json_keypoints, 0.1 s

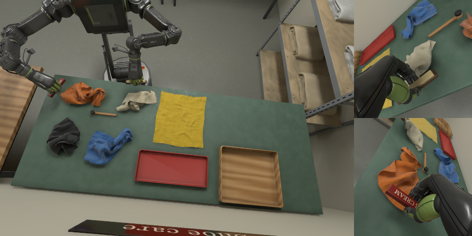R 506 -306 86, -2 0 -100, 49 87 -1, 17, tips 16 29 125, 21 60 126, 4 60 125, -12 59 122, -28 56 109. L 525 140 91, 0 0 -100, -98 20 0, 12, tips 15 -33 124, 21 -60 125, 4 -59 125, -13 -58 121, -27 -57 109. Base. Camera 1108 224 1005, -32 13 -94, 18 98 8
{"right": {"points": [508.4, -306.1, 205.6, 497.2, -322.0, 85.7, 515.3, -290.1, 85.4], "thumb": [15.9, 28.5, 124.8], "index": [20.9, 60.5, 125.7], "middle": [3.7, 59.9, 125.4], "ring": [-12.2, 58.8, 122.1], "little": [-28.1, 56.1, 109.5]}, "left": {"points": [525.6, 140.5, 211.4, 509.6, 143.5, 91.5, 540.5, 137.2, 91.4], "thumb": [15.4, -33.1, 124.0], "index": [20.8, -60.0, 125.1], "middle": [3.9, -59.3, 124.7], "ring": [-12.7, -57.7, 121.0], "little": [-27.2, -57.0, 109.4]}, "base": [0.0, 0.0, 0.000]}

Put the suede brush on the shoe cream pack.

{"right": {"points": [508.0, -284.3, 211.4, 499.2, -292.6, 91.5, 512.6, -275.0, 91.3], "thumb": [16.5, 46.1, 119.8], "index": [21.0, 52.3, 123.3], "middle": [4.0, 55.2, 123.6], "ring": [-11.9, 56.2, 121.2], "little": [-28.0, 56.1, 109.5]}, "left": {"points": [525.1, 140.8, 215.6, 514.5, 142.5, 95.7, 534.2, 139.0, 95.5], "thumb": [15.5, -46.1, 119.9], "index": [20.6, -53.1, 123.1], "middle": [3.9, -56.6, 123.7], "ring": [-12.5, -56.2, 120.4], "little": [-27.0, -56.8, 109.4]}}
